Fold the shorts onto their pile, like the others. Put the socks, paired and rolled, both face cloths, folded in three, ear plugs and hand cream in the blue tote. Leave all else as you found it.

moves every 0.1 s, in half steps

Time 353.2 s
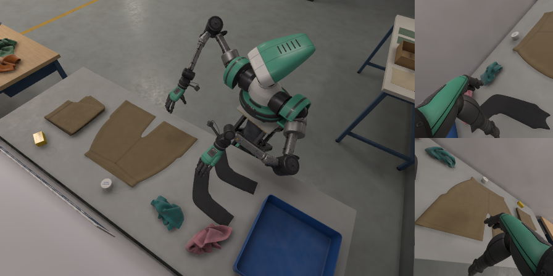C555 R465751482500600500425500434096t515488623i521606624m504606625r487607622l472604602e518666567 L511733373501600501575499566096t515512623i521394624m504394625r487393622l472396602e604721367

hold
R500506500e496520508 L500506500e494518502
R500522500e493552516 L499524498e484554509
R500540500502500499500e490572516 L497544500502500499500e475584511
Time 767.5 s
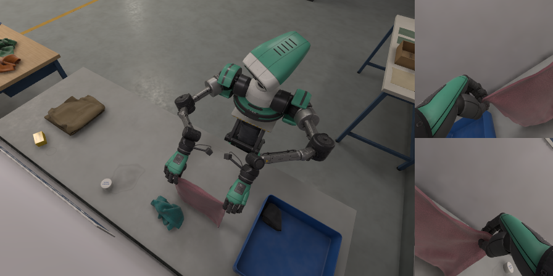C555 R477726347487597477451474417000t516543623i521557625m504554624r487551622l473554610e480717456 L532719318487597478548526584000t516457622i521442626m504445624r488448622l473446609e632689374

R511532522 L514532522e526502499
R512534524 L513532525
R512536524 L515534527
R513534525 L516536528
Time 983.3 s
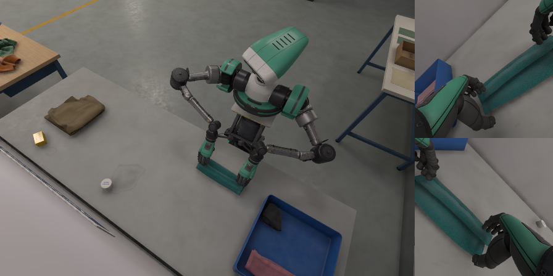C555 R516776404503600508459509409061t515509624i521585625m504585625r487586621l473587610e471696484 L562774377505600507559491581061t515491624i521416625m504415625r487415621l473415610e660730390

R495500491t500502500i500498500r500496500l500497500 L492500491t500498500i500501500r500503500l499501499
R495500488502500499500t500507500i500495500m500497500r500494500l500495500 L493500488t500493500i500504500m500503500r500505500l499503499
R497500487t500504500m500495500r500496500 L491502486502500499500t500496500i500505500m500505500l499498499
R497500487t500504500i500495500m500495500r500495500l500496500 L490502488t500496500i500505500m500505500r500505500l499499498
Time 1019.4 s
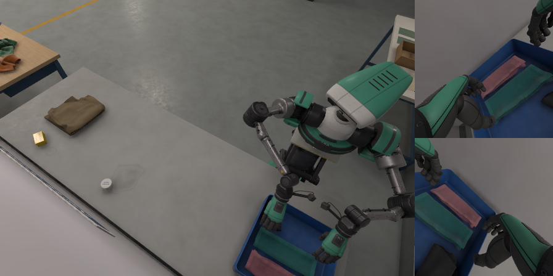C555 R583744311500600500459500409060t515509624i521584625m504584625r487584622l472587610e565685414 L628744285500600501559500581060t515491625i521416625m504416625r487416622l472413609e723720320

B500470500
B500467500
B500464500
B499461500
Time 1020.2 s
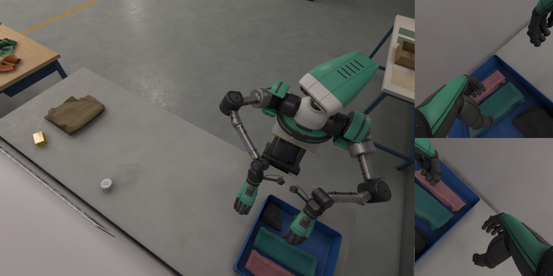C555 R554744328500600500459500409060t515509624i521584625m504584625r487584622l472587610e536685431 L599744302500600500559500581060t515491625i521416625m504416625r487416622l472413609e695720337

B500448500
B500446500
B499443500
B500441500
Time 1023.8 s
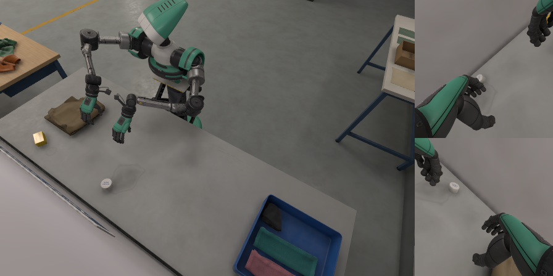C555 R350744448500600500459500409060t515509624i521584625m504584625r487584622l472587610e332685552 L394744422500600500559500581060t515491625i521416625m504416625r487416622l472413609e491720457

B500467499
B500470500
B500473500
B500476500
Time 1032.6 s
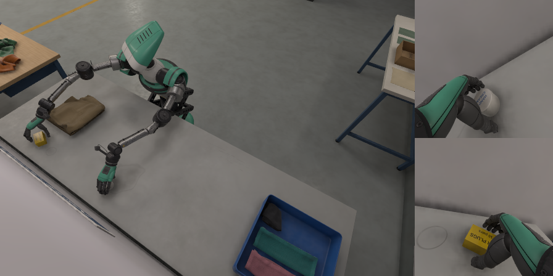C555 R253785439500594467418481446075t515502625i521592625m504592625r488592622l473594607e306739547 L375784366494598483536518592088t515504625i521402625m504402625r488401622l473403606e444751459

hold
R498500501502500499500t500499500i500499500r500499500l500499501 Lt500499500i500501500m500501500r500502500l499500500
R496504501t500504500i500497500m500498500r500498500l500498501 Lt500494501i500504501m500502500r500505500l499502501
R496506498503500497500t500500499i500498500 Lt500497500i500504500m500504500r500504500
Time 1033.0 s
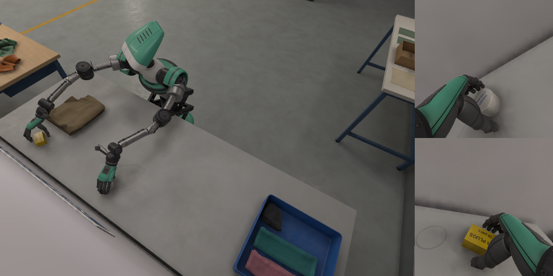C555 R252786439500595467418482446074t515502625i521591625m504591625r488592622l473593608e306739546 L375784366494598483536518592084t515502625i521404626m504402625r488403622l472404607e444751459

R496504498502500496500t500500499m500499500r500498500l500498501 Lt500496500i500502500m500502500r500504500l500502501
R499502498t500506500i500495500m500497500 Lt500501499i500499499m500502500r500502500
R498502501502500499500t500503500i500499500m500499500 Lt500501500i500499500r500502500
R498502501t500501500 Lt500493500i500505500m500503500
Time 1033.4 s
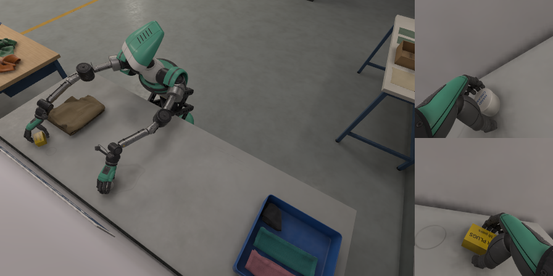C555 R252787439502595469417484446066t515507624i521587625m504588625r488590622l473591609e308740544 L375784366494598483536518592080t515500624i521405625m504405625r488407622l472406608e444751459

Lt500498500i500503500
Lt500496500i500502500
Rt500502500i500498500m500498500r500498500l500498501 Lt500491500i500505500m500504500r500502500l500502501
Rt500505500m500499500r500497500 Lt500501500i500501500m500501500
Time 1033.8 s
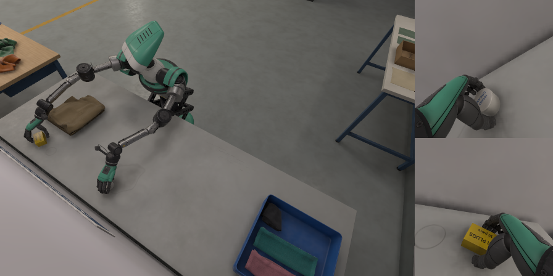C555 R251787439502595469417484446066t515506624i521588625m504588625r488589622l473590609e308740544 L375784366494598483536518592066t515492625i521411625m504409625r488409622l472407608e444751459

Rt500503500m500498500r500499500 Lt500496500i500503500m500502500r500504500l500504501
Rt500502500m500499500r500496500l500497500 Lt500502500m500502500r500502500l500502501
Rt500508500i500495500m500497500 Lt500498500m500501500r500502500
Rt500501500i500499500m500499500 Lt500492500i500505500m500503500
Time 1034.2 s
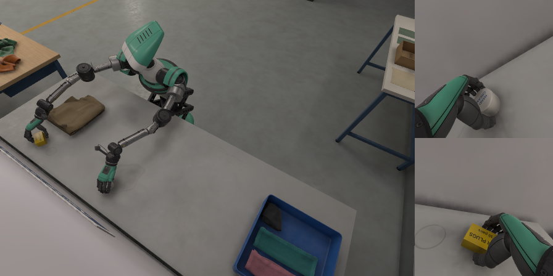C555 R251787439502595469417484446057t515512624i521584625m504586625r488585622l473586609e308740544 L375784366494598483536518592065t515492625i521413625m504411625r488411622l472410609e444751459

Rt500507500i500497500m500498500r499497500l499498500 Lt500501500i500502500r500502500l500503500
Rt500499500i500498500m500498500 Lt500501500m500501500r500503500
Rt500503500i500498500m500499500r500498500l500498500 Lm500503500
Rt500508500i500495500m500497500
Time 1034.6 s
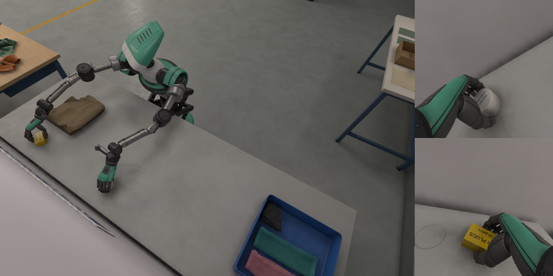C555 R251787439502595469417484446054t515514624i521582625m504584625r487582622l472584609e308740544 L375784366494598483536518592062t515491625i521415625m504414625r488414622l472413609e444751459

Rt500501500i500497500m500497500r500497500l500498500 Li500503500r500502500l500502500
Rt500501500i500499500m500499500l500498500 Li500501500m499500500r500503500
Rt500504500i500497500m500499500r500496500l500496500 Lt500494500i500504500m500501500
Rt501509499i500495500m500498500r500497500 Lt501487499i500506500m500503500
Rt501507499 Lt501483498i500509499m500505499r500504500l500502500
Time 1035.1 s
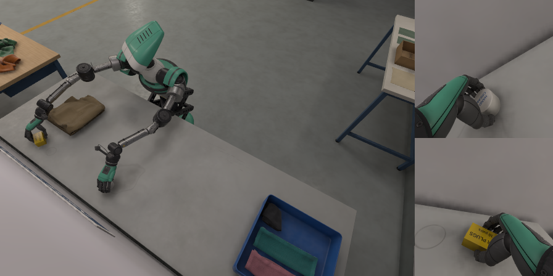C555 R251787439502595469417484446048t515518625i521580626m504581625r487579622l473580609e308740544 L375784366494598484536518592055t515487625i521418626m504416625r488417622l473415609e444751459

Rt500506499m500498499l500497500 Lt500502500i500499500m500501500r499500500l500500501
Rt500507499i500494499m500498499 Lt500502500r500501500l500502500
Rt500511498i500492499m500497499r500498499 Lt500496499i500503500m500501500r500504500l500505500
Rt500513498l500499500 Lt501490499i500506500m500503500
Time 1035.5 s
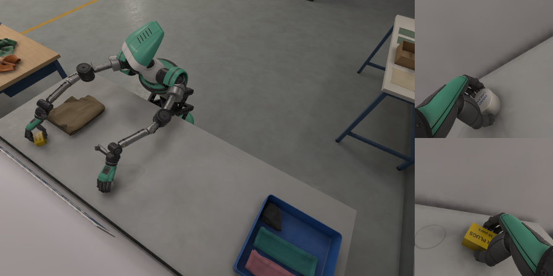C555 R251787439502595469417484446046t516518624i521579625m504579625r487578622l473578609e308740544 L375784366494598484536518592055t515487625i521417625m504418625r488419622l473418609e444751459

Rr500498500 Lt501485498i500508500m500504500
Rm500498500 Li500508499
Rt499512498 Lt500489499i500507500l500501500
Rt499511498 Lt500492499i499506499m500502499
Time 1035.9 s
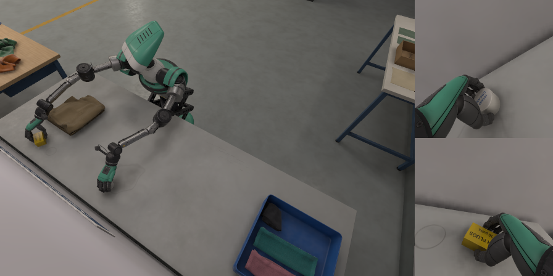C555 R251787439502595469417484446046t515518624i521579625m504579625r487578622l472578609e308740544 L375784366494598484536518592052t515485624i521417626m504418625r488423622l473421609e444751459

Rt499510498i500494499m500499500 Lt500494500i499504500
Lt500496500i500503500m500501500
Rt500511498 Li500504500
Rt500517497i500491499m500497500r501498500 Lt501489499i500507500m500503500
Ri500490499 Lt501483497i499511499m500505499
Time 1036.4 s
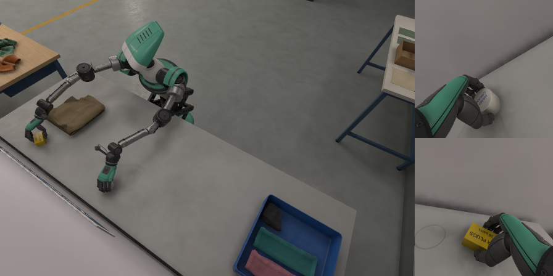C555 R251787439502595469417484446045t515518624i521579625m504579625r488578622l472578609e308740544 L375784366494598484536518592052t515485625i521417626m504418625r488423622l473421609e444751459

Rt500518497m500496500r500497499 Lt501482497
Li500511499m500506499r500501500l500501500
Rm500497499 Li500512499
hold
hold
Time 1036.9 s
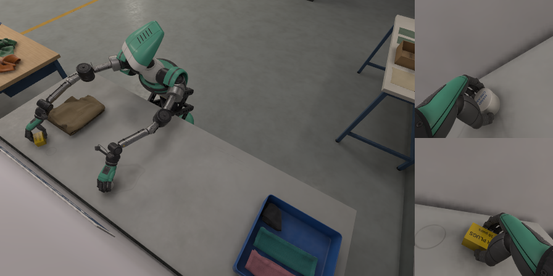C555 R251787439502595469417484446045t515519624i521579625m504578625r487578621l472578609e308740544 L375784366494598484536518592051t515484624i521417626m503419625r488423622l473422609e444751459

R501488502 L501490502
R501478502 L501478502
R503466503 L501466502
R504460505 L503460503
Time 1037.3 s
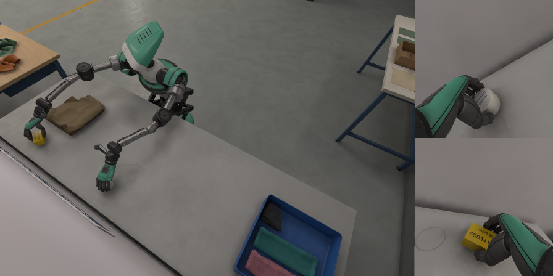C555 R252783439502595469417484446045t515519624i521579625m504579625r487578621l472578609e307739545 L375780366494598483536518592051t515484624i521417626m503419625r488424622l473422609e444750459

R504454505 L504456505
R507454505500498500500 L507454505
R511448507500494500500 L509452508500502500500
R518444509500492500500 L514448514500506500500
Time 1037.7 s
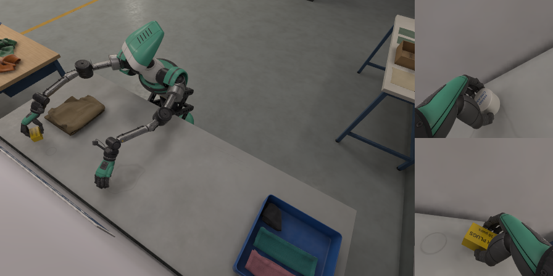C555 R253774440503595469418484445045t515519624i521579625m504579625r487578621l472578609e307735547 L377771367494598483536518591051t515484624i521417626m503419625r488424622l473422609e445746458

R526434509500488500500e493468519 L520442520500508500500
R534432513500484500500e491466526 L526438525500512500500
R543430514500480500500 L530438530500514500500e548486491
R547436515500478500500 L531442531501516502500
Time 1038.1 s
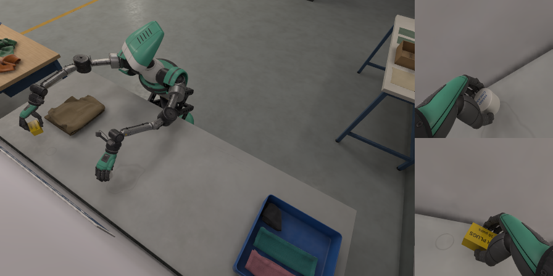C555 R260760442506595470425484436045t515519624i521579625m504579625r487578621l472578609e305728552 L381759372492598484544518588051t515484624i521417626m503419625r488424622l473422609e454744457

R551444514500476500500 L533448533500516500500
R553456513500478500500 L533460533502516499500
R557466512500478500500 L531468531502516499500
R564472511502476499500 L530476532502516499500
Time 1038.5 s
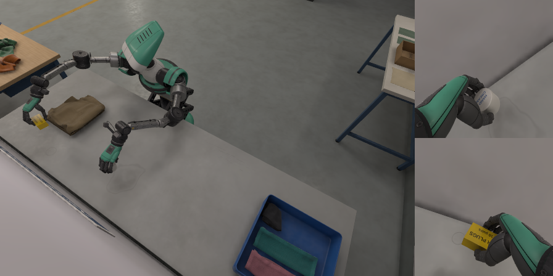C555 R272749444511595471436484425045t515519624i521579625m504579625r487578621l472578609e303725558 L388749378491598485554518582051t515484624i521417626m503419625r488424622l473422609e463744456

R572478510502476499500t499517497r501498500l501499500 L532478535501516502500
R579480510500476500500 L535480536501514502500
R589482509500474500500e495490519 L535480536500514500500
R594482509500472500500 L534484537502516499500
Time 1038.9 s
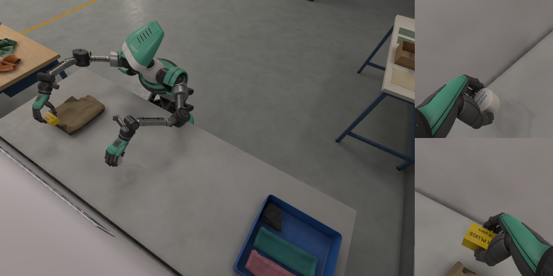C555 R289745446516595473451484414045t515518624i521579625m504579625r488578622l473578609e301724562 L395745386489598486563518576051t515484624i521417626m503419625r488424622l473422609e473746457

R596484508502472499500 L535486538502516499500
R597486507502472499500 L537486537502516499500
R599490506500474500500 L535488536501516502500
R597492507500474500500 L532490535501514502500
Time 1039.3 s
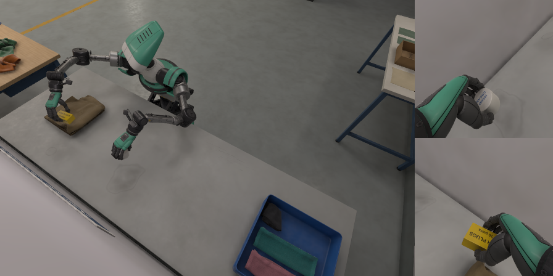C555 R310742447521595477469484406045t515518624i521579625m504579625r488578622l473578609e301723563 L403743394487598487571518568051t515484624i521417626m503419625r488424622l473422609e482747458

R591494509502476499500e503494495 L532492535502514499500e539500512
R586496509502478499500e505492493 L531492534502514499500e536498512
R583498509500478500500e504494492 L531494531500514500500e533502511
R583498509499478498500e504498489 L530496530500512500500e534504513
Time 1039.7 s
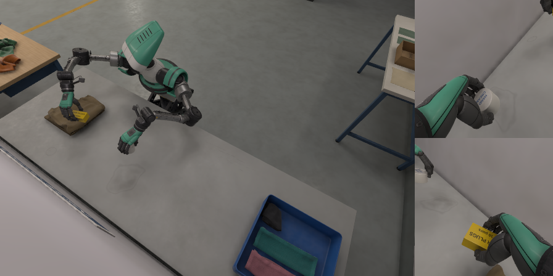C555 R329742449524595482486485402045t515518624i521579625m504579625r488578622l473578609e302722562 L410741401486598489578518560051t515484624i521417626m503419625r488424622l473422609e490748461

R583498509499478498500e505498488 L531496531502512499500e533502514
R586500509502478499500 L533496533502514499500e534500516
R587500510500478500500 L533496533501514502500
R586500512500480500500 L533498533501514502500
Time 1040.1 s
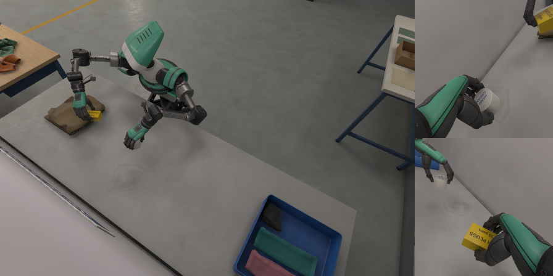C555 R348742451527595486502485401045t515518624i521579625m504579625r488578622l473578609e304722558 L416741408485598490583518552051t515484624i521417626m503419625r488424622l473422609e498748465

R583498511500480500500 L531496531502514499500
R580500511502480499500 L530496530502512499500
R574500511500482500500e515490477 L527496529500512500500
R569500510500484500500e514488480 L528498526500510500500
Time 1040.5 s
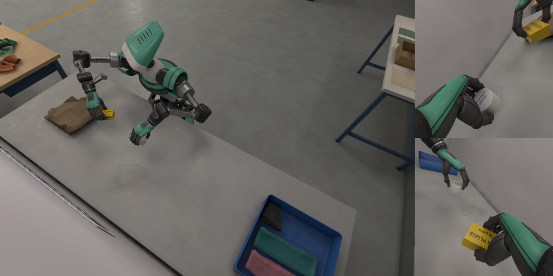C555 R365742453529595490516485402045t515518624i521579625m504579625r488578622l473578609e306721553 L423741414484598492588518544051t515484624i521417626m503419625r488424622l473422609e505748469

R562498508500486500500 L524496522502508499500
R552500506500488500500 L518498519502508499500
R538500505499490498500 L513498515500506500500
R527500504500494497500 L512498511500504500500
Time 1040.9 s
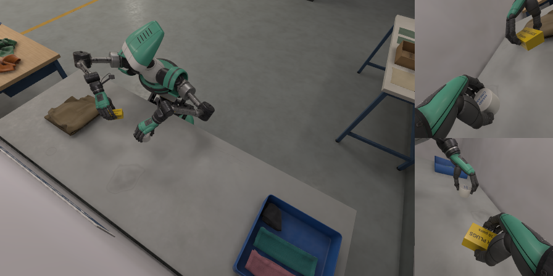C555 R377742454530595493525485404045t515518624i521579625m504579625r488578622l473578609e309720549 L427740418484598492590518539051t515484624i521417626m503419625r488424622l473422609e509747472

R515498503t501518496r499498500l499499500 L506498508
R505498503500500500500
hold
hold
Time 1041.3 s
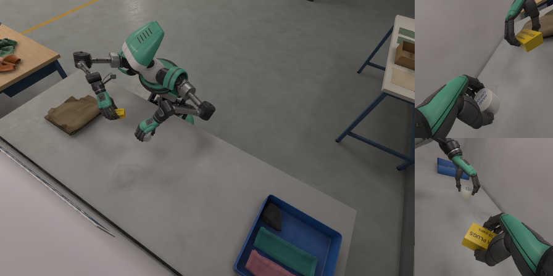C555 R379742455531595493526485405045t515519624i521579625m504579625r487578622l472578609e309720549 L428740419484598493591517538051t515484624i521417626m503419625r488424622l473422609e510747473

R499500498
L500500500
R500502500e503490503 Le503492503
Re502484506 L500502500e508484509
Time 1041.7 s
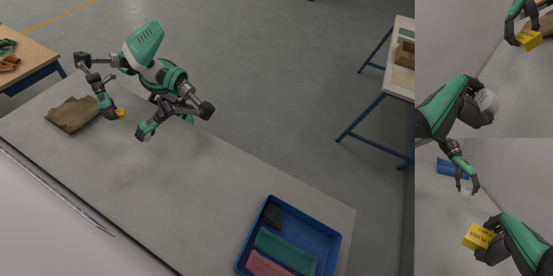C555 R379742455531595493526485405045t515519624i521579625m504579625r487578622l472578609e309719549 L428741419484598493591517538051t515484624i521417626m503419625r488424622l473422609e510746473

Re504482507 L501500502500502500500e509476514
Re504480507 L500500503e511472517
R500500500e505476509 Le513466518
Rt500517497l501498500e506476508 L500504500e514464520
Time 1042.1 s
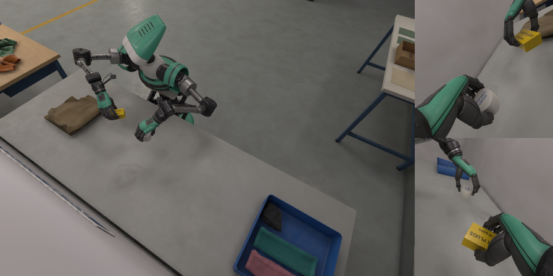C555 R379742455531595493526485405045t515519624i521579625m504579625r487578622l472578609e310715550 L428740419484598493591517538051t515484624i521417626m503419625r488424622l473422609e513741476

Re506470508 Le514460520
Re508470509 Le514458520
R500502500e508470509 Lt502483497i499512499m501506499e513458518
Re508466509 Le513456518
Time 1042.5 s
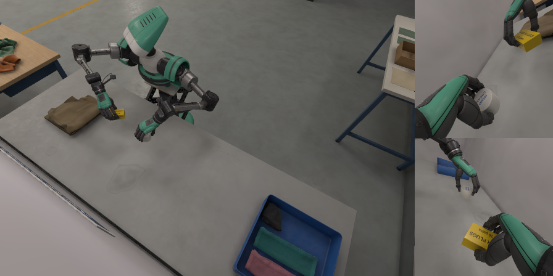C555 R379742455531595493526485405045t515519624i521579625m504579625r487578622l473578609e312708552 L428741419484598493591517538051t515484624i521417626m504419625r488424622l473422609e515732480

Re508472506 L500500500e510462515
Re508474506 L500498500e506466513
R499498498e508472506 Le506464513
Re508470506 Le506462513
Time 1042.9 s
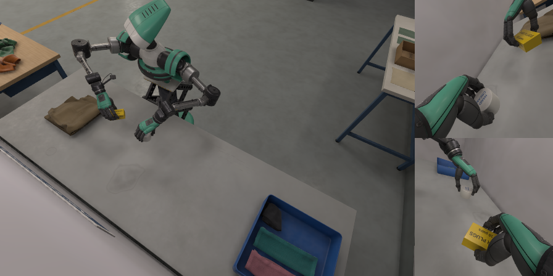C555 R379742455530595493526485405045t515519624i521579625m504579625r487578622l473578609e313702554 L428740419484599493591517538051t515484624i521417626m504419625r488424622l473422609e517724483

Re507474505 L501498502e505466512
R501498502e507478505 Le505472509
R500498500e505484503 Le504478507
Re504488502 L500498500e502484506
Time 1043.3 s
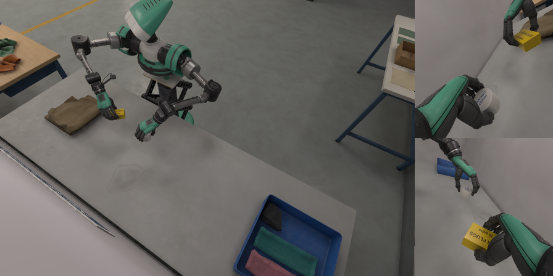C555 R379742455530595493526485405045t515519624i521579625m504579625r487578622l473578609e315697555 L428741419484599493591517538051t515484624i521417626m504419625r488424622l473422609e518717485

L500494500e500490503
Le503492503
hold
hold
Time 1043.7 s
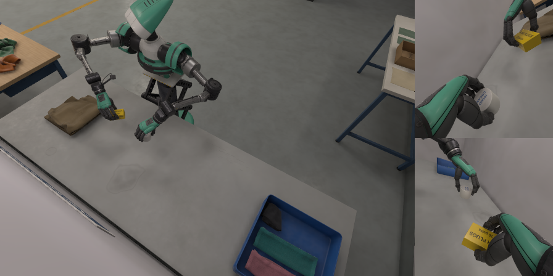C555 R379742455530595493526485405045t515519624i521579625m504579625r487578622l473578609e315696555 L428740419484598493591517538051t515484624i521417626m504419625r488424622l473422609e518715486

hold
hold
hold
B500502500
Rt499518496r501497500l500499500 B500506500
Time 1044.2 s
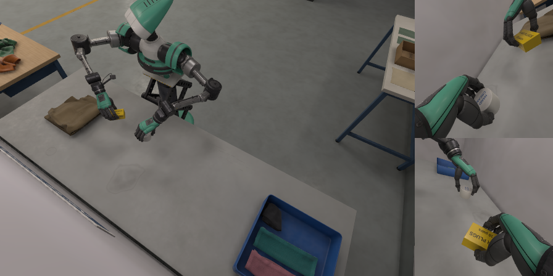C555 R379742455530595493526485405045t515519624i521579625m504579625r487578622l473578609e316696555 L428740419484599493591517538051t515484624i521417626m504419625r488424622l473422609e518715486

B500509500
B500512500
B500515500
B500518500
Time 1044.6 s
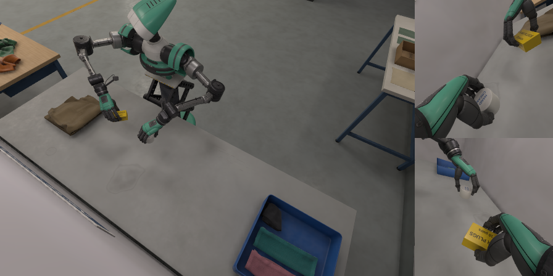C555 R384742452530595493526485405045t515519624i521579625m504579625r488578622l473578609e320696552 L433740416484598493591517538051t515484624i521417626m504419625r488424622l473422609e523715483

B500520501
B500524501
B500527500
B499530500
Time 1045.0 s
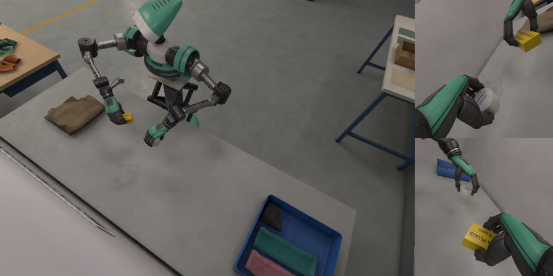C555 R394742446530595493526485405045t515519624i521579625m504579625r488578622l473578609e329696547 L443740410484598493591517538051t515484624i521417626m504419625r488424622l473422609e531715478

B499532501
L501498502 B500535501
Lt500483497 B500537500
B500540500
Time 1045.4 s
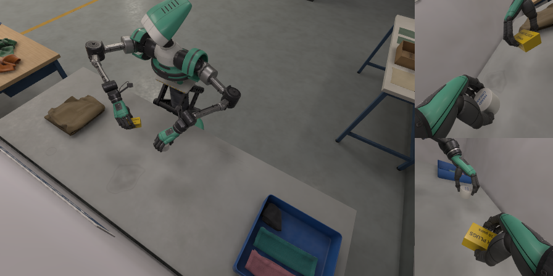C555 R407742438530595493526485405045t515519624i521579625m504579625r488578622l473578609e342696539 L456740403484599493591517538051t515484624i521417626m504419625r488424622l473422609e544715471

B500543501
B500545501
R503498500 B499547501
B499549501
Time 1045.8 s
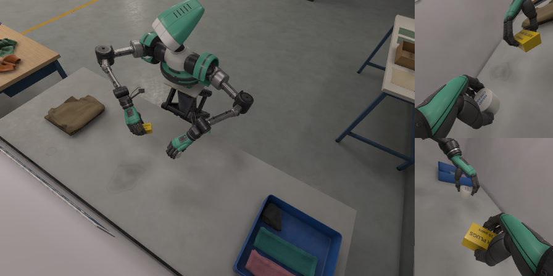C555 R425742428530595493527485405045t515519624i521579625m504579625r488578622l473578609e358696529 L474740393484599493591517538051t515484624i521418626m504419625r488424622l473422609e561715461

B500551500
B500553500
B500555501
B500556501
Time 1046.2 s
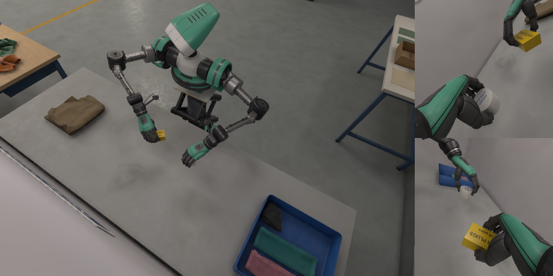C555 R445742417530595493527485405045t515519624i521579625m504579625r488578622l473578609e378696518 L494740381484599493591517538051t515484624i521418626m504419625r488424622l473422609e581715450

B499557501
B499559501
B500561501
B500561501
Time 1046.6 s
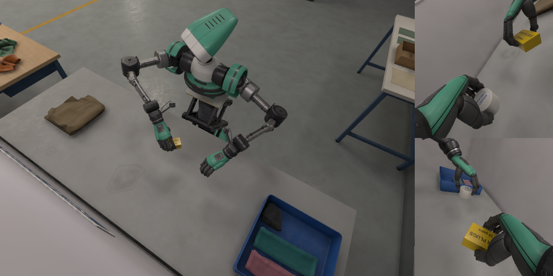C555 R468742404530595493527485405045t515519624i521579625m504579625r488578622l473578609e401696505 L517740369484598493591517539051t515484624i521418626m504419625r488424622l473422609e604715438

B499562501
B499563501
B500564501
B500564501
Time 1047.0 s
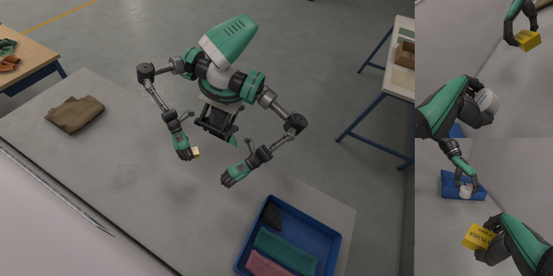C555 R492741390530595493528485405045t515519624i521579625m504579625r488578622l473578609e424696491 L542740355484598493590517539051t515484624i521418626m504419625r488424622l473422609e628715425

B500564501
B500564501
B499564501
B499564501
